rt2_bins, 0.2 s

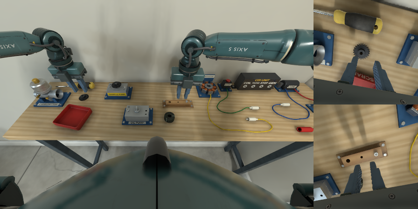R 464 -105 969, 0 1 -100, -6 -100 -1, 20. L 511 341 961, -1 -1 -100, -1 -100 1, 34. Base. Head 0 50. Camera 106 0 1335, 64 0 -77, 0 -100 0

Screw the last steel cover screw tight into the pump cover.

0 133 110 125 129 128 135 209 128 128 128 128 128 128 176 128 128 128 128 128
